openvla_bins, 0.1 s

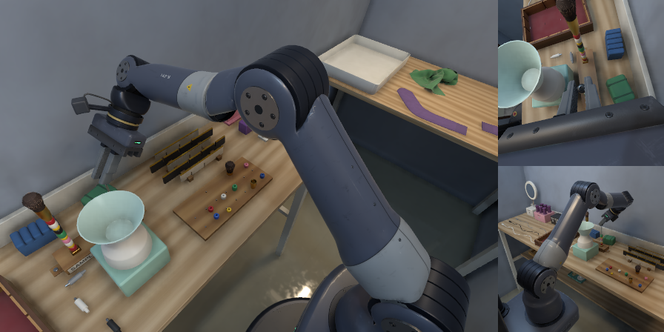R -315 21 585, -43 89 17, -82 -47 33, 14. Base. Camera 659, 8 -67 -73

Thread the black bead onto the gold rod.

128 130 130 128 128 128 23 128 128 128
